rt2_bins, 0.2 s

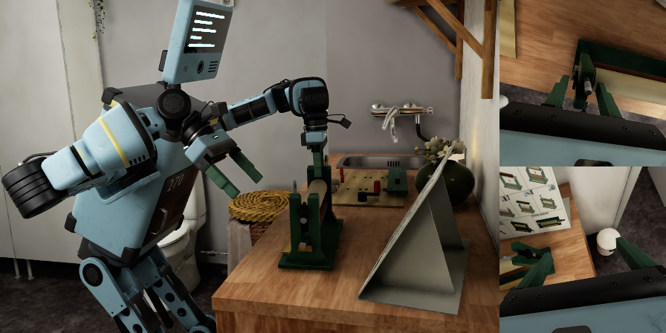R 464 -442 1140, 70 -6 -71, -8 -100 0, 110. L 523 53 1052, 4 -1 -100, 6 -100 1, 48. Base. Camera 779 -1350 1381, -31 93 -21, 95 30 -6

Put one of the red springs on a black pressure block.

0 128 128 128 128 128 128 0 128 128 147 128 128 128 144 128 128 128
